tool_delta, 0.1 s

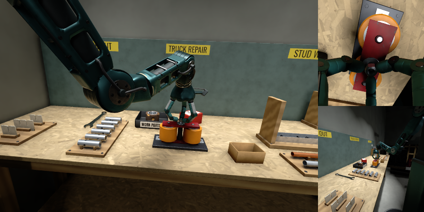R 99 233 587, 0 100 0, -32 0 -95, 23, tips 0 -21 136, 16 9 136, -17 10 136. Base. Camera 335, 1 28 96, 100 -4 0

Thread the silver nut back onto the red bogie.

R485502500500500497507t500498501i504502500m497502501 B500500500
